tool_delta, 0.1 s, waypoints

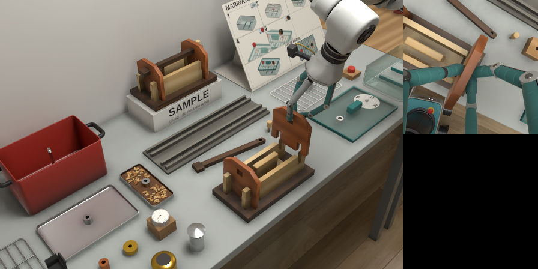R 210 679 896, -27 94 22, 76 7 64, 6, tips 0 -16 199, 6 3 198, -4 3 198. Base. Camera 865, -2 63 77, 100 3 0

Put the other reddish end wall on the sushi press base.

R496502511501501500498t500519493i495488496m509484494 B500500500
